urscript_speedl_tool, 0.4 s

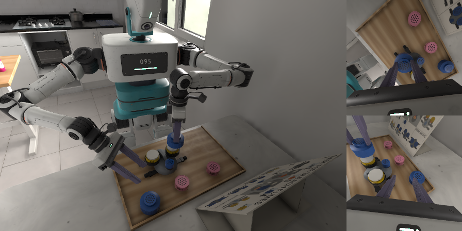R -94 573 402, 71 69 -12, -17 0 -99, 60. L 40 523 556, 1 100 0, 2 0 -100, 44. Base. Camera 673, 3 60 80, 100 -5 0

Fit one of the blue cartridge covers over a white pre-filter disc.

speedl(in_tool([0.000, 0.000, 0.000, 0.00, 0.00, 0.00]), a=5) # right
rq_move(136) # right
speedl(in_tool([-0.021, -0.006, 0.037, -0.01, 0.00, -0.11]), a=5) # left
rq_move(187) # left
set_base([0.000, 0.000, 0.000])
